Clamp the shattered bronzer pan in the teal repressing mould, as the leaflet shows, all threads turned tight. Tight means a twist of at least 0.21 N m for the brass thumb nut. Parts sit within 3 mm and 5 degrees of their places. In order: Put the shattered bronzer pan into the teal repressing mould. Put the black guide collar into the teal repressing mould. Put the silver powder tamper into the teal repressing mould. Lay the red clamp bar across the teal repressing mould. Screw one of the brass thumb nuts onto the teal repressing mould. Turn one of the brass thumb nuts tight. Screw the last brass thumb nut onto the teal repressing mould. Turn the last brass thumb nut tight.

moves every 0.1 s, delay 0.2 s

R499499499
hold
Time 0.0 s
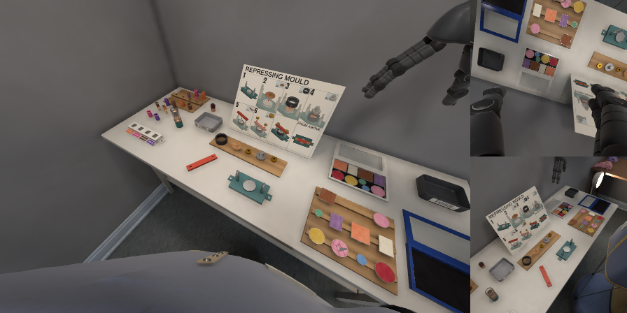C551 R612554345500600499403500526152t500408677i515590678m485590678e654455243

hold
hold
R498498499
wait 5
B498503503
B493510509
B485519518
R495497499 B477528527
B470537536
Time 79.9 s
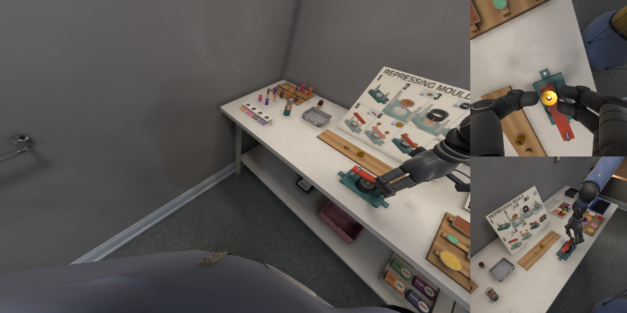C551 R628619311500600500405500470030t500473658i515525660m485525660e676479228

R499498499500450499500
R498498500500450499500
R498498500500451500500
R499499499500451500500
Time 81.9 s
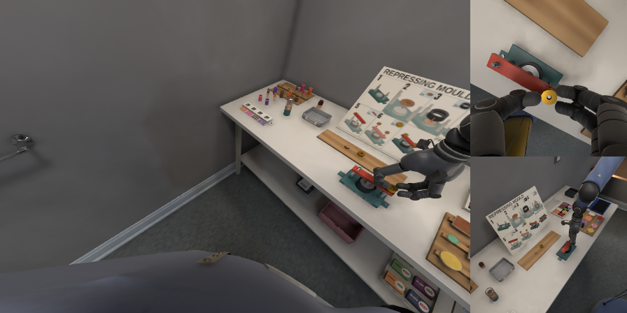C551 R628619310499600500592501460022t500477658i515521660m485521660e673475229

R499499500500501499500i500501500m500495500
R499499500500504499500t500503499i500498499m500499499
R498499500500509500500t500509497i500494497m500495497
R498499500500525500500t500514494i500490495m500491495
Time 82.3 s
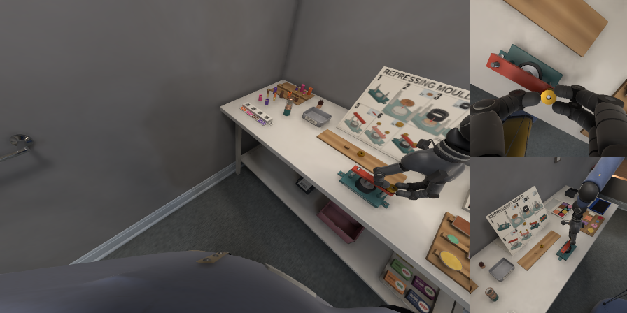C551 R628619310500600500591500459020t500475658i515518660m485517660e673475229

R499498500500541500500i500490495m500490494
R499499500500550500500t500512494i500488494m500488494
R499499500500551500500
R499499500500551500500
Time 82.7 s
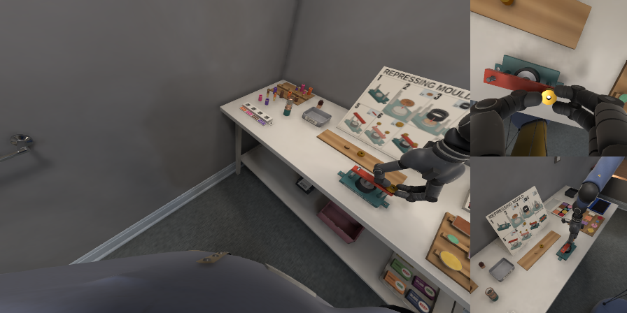C551 R628619311500600500566500425017t500478658i515518660m485517660e673475229

R499499500501551500500
R500499500501551500500e507511495
R500499500500551500500
R500499500500551500500
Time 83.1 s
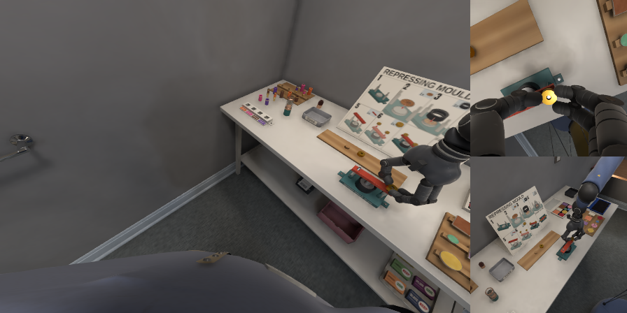C551 R628619311500600500507500400017t500478658i515518660m485517660e674476229

R500499500500551500500
R500499499501551500500
R500499499501550500500
R500499499500549500500
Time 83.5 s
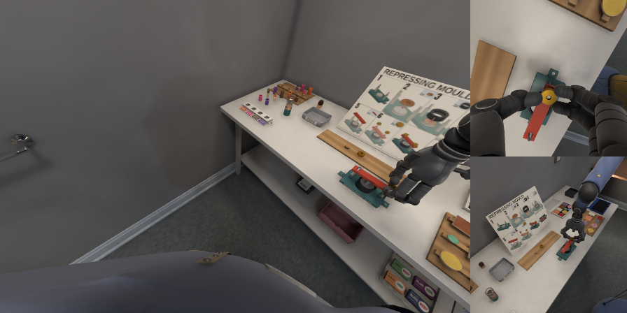C551 R628619311500600500431500427017t500479658i515518660m485517660e675478228

R500499499500549500500
R500499499500549500500
R500499498500549500500
R499499498500548500500
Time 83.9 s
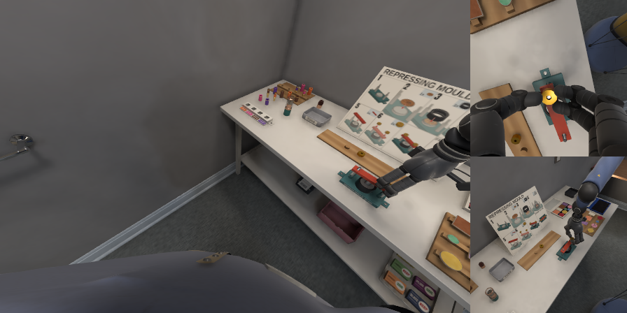C551 R628619311500600500402500481017t500479658i515518660m485517660e676479228

R499499498500548500500e506510496
R499499498500546500500
R499499498500544500500
R499499498500539500500
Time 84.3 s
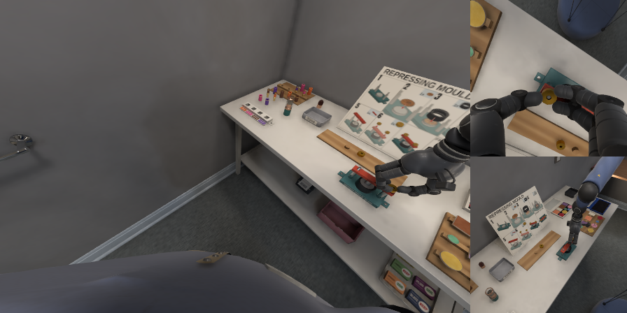C551 R628619310500600500413500549017t500479658i515518660m485517660e677481227

R499499498500534500500
R499499498500529500500
R499499499500523500500
R499499499500515500500
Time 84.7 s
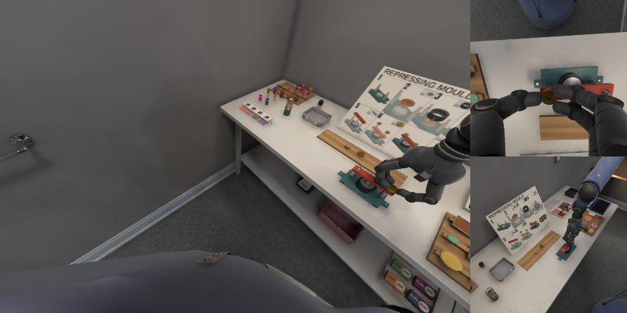C551 R628618310500600500453500588017t500479658i515518660m485518661e677482227

hold
hold
R499499499
hold
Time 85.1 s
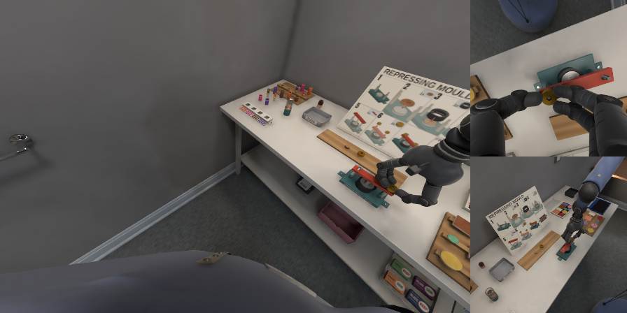C551 R628618310500600500474500597017t500479658i515517660m485519661e678482227

hold
hold
Rm500486492
R499499499500500500500
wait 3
Rt500507496i500493496m500491495
R500499499t500501499i500499499m500498499
R500500499500501499500t500499500i500501500m500501500
R500498500500500499500t500497500i500503500m500503500
R501491505500494500500t500496500i500504500m500504500
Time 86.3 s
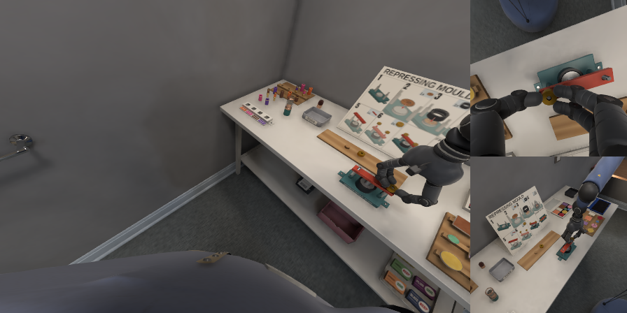C551 R628618310500600500473500596017t500479658i515517660m485519661e678482227

R501484512501486500500t500493501i500509500m500507500
R503484522501472500500i500508500m500507500
R504489531500460500500t500497501
R505495536499454500500m500502499
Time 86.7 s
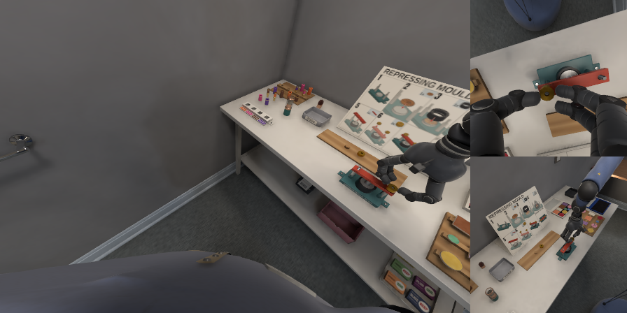C551 R628616313500600500465500594025t500474658i515521660m485523661e676480227

R506497537500452499500
R506498536501451499500
R506498535501451500500
R505498536500451500500
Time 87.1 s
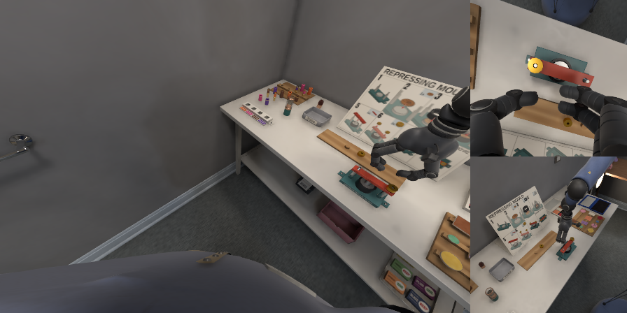C551 R631613327500600499416500555034t500471659i515527660m485527660e671473239

R506498537501451500500
R505498537501451500500
R506499536501451500500
R505503534501451499500
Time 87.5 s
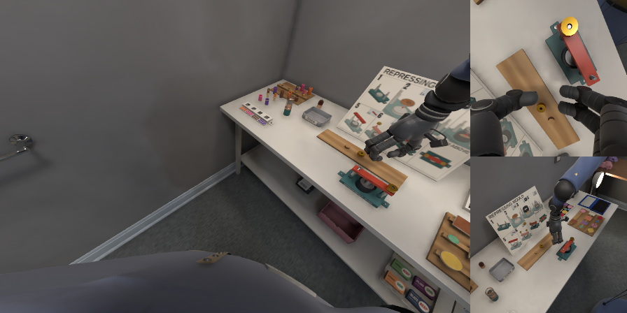C551 R634613342499600499401499487034t500471659i515527660m485527660e664469253

R505508531501453499500e489503531
R503519522501459499500e507522524
R502528513501467500500e524540515
R501528504501477500500e527542508
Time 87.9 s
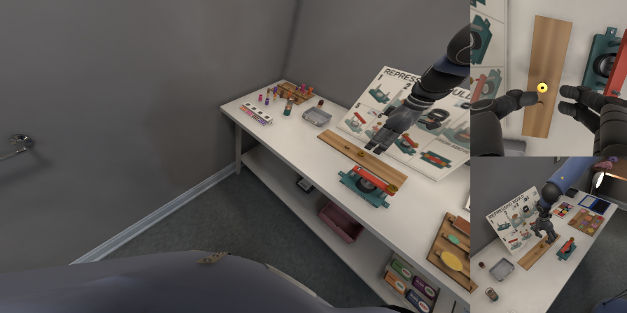C551 R637615357500600499433499426034t500471659i515527660m485527660e657466266

R500521500501485500500e522534504
R498510499e512520502
R498502499500498499500e505509501
Re502504501
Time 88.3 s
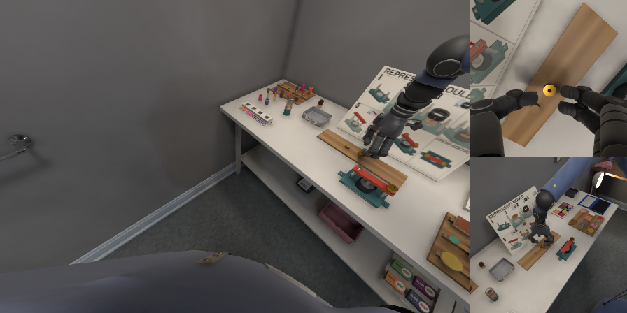C551 R637626360499600500464499407034t500471659i515527660m485527660e665480270

R499498499500500500500
R499500499
R499508499
R498514500
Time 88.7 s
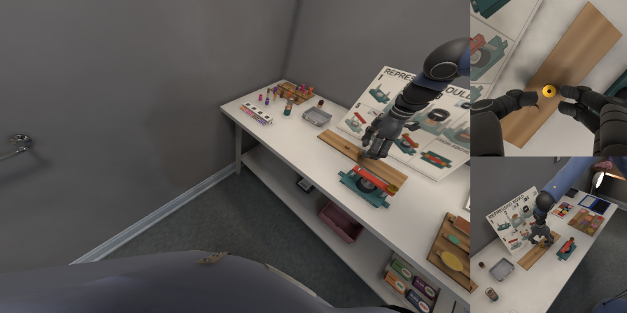C551 R637627360500600500466500406034t500471659i515527660m485527660e666482271

R498516500
R499513500
R499507499
hold
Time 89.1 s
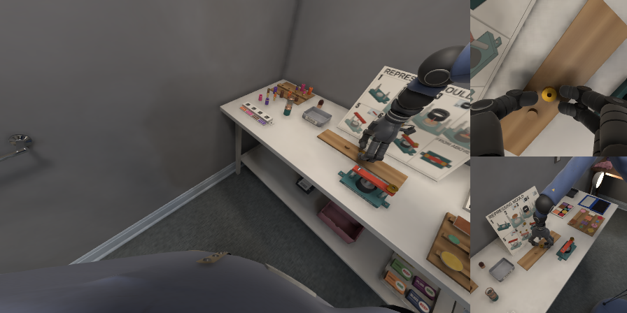C551 R637632360500600499466499406034t500471659i515527660m485527660e666484273

hold
hold
Rt500505500i500495500m500496500
Rt500506500m500495500
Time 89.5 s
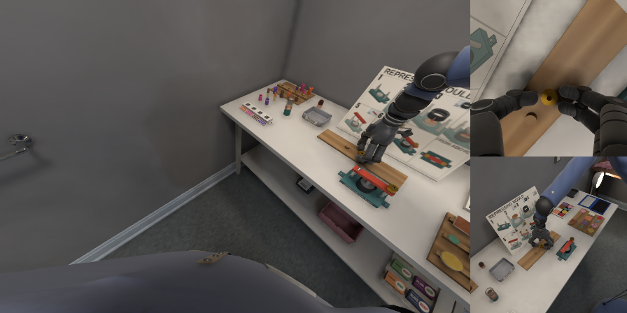C551 R637634360500600500466500406034t500471659i515527660m485527660e667485274

Ri500495500m500495500
R499498499t500503500i500495500m500495500
Rt500502500i500495500m500495500
Rt500502500i500495500m500495500
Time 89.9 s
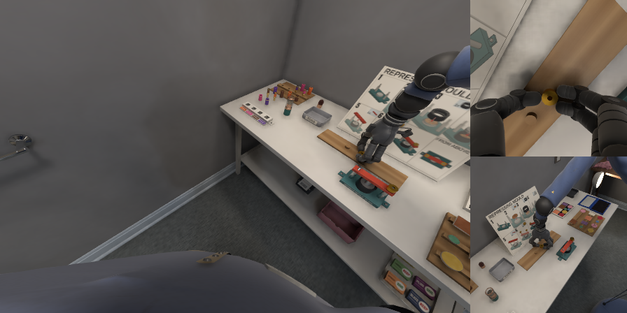C551 R637634360500600500466500406023t500477659i515522660m485523660e667485274

Rt500498500i500500499m500495500
Rt500500499i500499499m500500499
Rt500503498i500497498m500499499
Rt500505497i500496498m500499498
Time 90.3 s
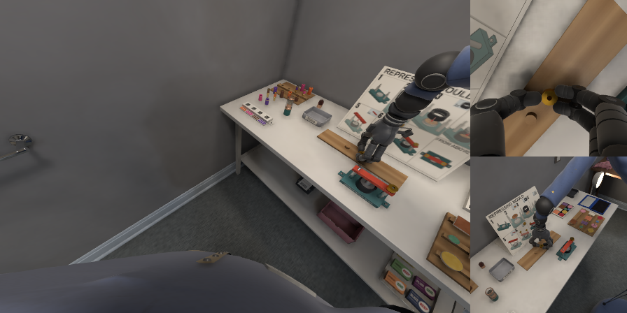C551 R637634360500600500466500406020t500476659i515519660m485518660e667485274

R499496499500499500500m500498499
R499486499500496500500t500504499i500496499m500497499
R498473499500492500500
R497458499500485500500i500495498e500487484
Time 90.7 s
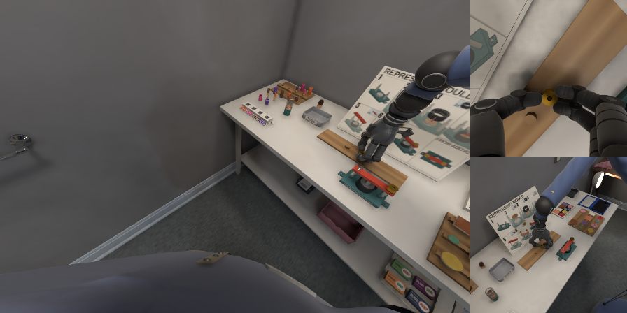C551 R637633360500600500467499406018t500478658i515519660m485518659e667485273

R496450496500478500500m500496499e503489478
R492457489500466500500t500504499e500486479
R486470482500455499500t500505498i500494497m500496498e495482483
R482485478500449499500t500506498m500495498
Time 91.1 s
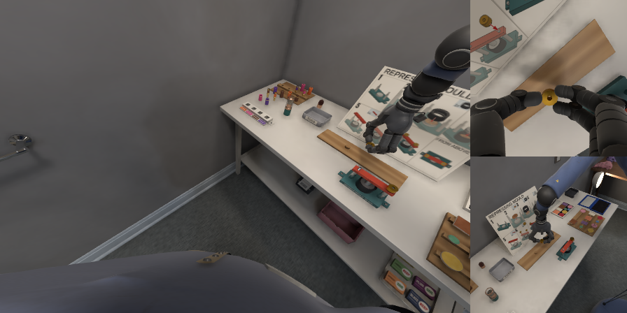C551 R636617359499600500492500400018t500478658i515519660m485518660e667480266

R481494476499448500500
R481498475499448500500
R481498475500448500500i500493497e497491489
R480498474500448500500e498493489
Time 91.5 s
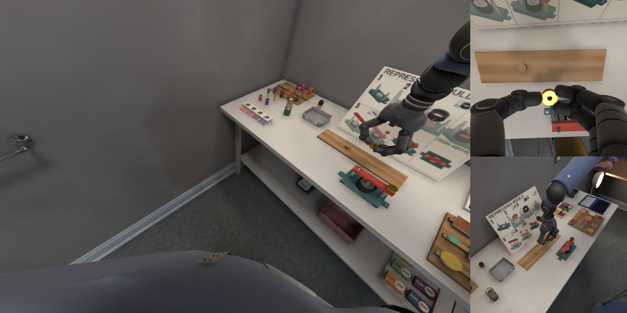C551 R629612350500600500560500420018t500478658i515519660m485518660e664472260

R480499474499448500500e501497490
R480499475499448500500e510508489
R481499476499449500500e510508489
R483499477500453500500e504502490
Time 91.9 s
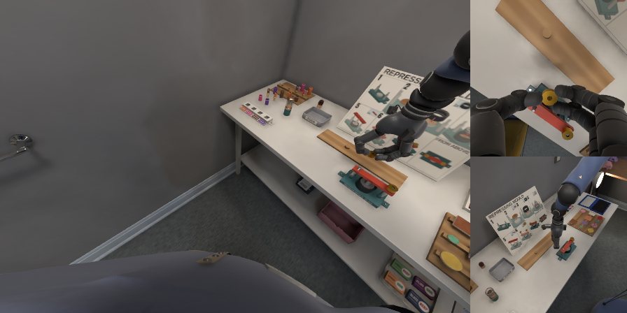C551 R622612339500600500599500484017t500478658i515519661m485518660e662467255

R484499479500458500500e500497492
R487500483499467500500e500499495
R491502489499477500500
R495502494500488500500
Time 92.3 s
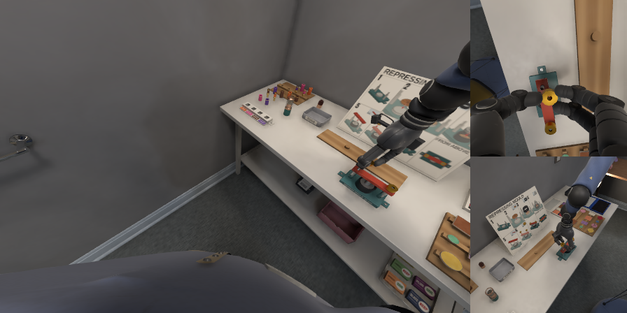C551 R615612330500600500588500547017t500478658i515519661m485518660e664468251

R498500498500496500500
hold
R498498499
hold
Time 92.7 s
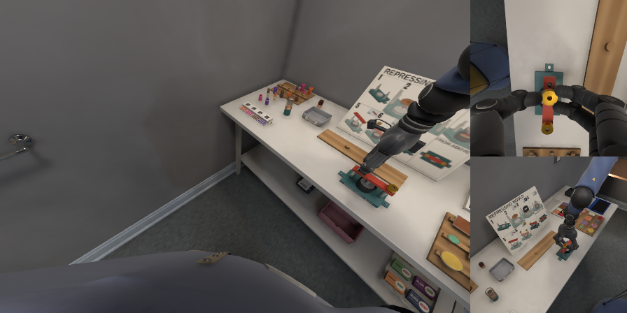C551 R614613328500600500580500560017t500478658i515519661m485518660e664467250

hold
R499499500
R497501502
R496502503
R496502504
